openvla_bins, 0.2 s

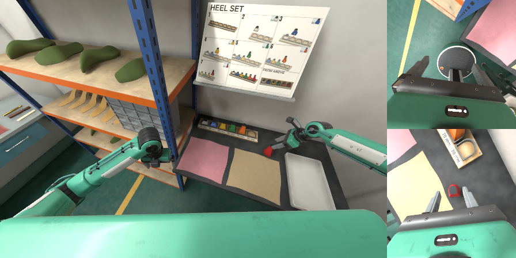R 474 83 739, -33 39 86, 64 -58 50, 56. L -153 173 610, 0 65 76, 100 -1 1, 110. Base. Camera 731, 0 -65 -76

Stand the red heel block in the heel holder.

128 133 135 129 129 129 129 128 128 128 128 128 128 255 128 128 128
